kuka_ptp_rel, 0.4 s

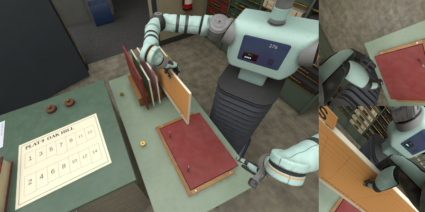R joints 66 84 -57 105 -98 133 22, 335 -323 1152, 0 -1 -100, -87 49 0, 5, tips 13 31 104, 17 48 105, 4 49 105. L joints 90 42 -85 57 156 -110 157, 546 124 1109, -20 -76 -62, 18 -65 74, 30, tips 12 -18 104, 17 -60 105, 3 -60 105. Torso joints 357. Base. Camera 860 62 1736, -45 -43 -78, -60 80 -9

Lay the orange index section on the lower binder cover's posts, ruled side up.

R: PTP_REL {A1 5.96, A2 -15.72, A3 -0.58, A4 -7.38, A5 -3.74, A6 -2.13, A7 10.57}
R: GRIP(0.0)
L: PTP_REL {A1 0.04, A2 0.08, A3 -0.01, A4 0.26, A5 -0.05, A6 0.10, A7 0.12}
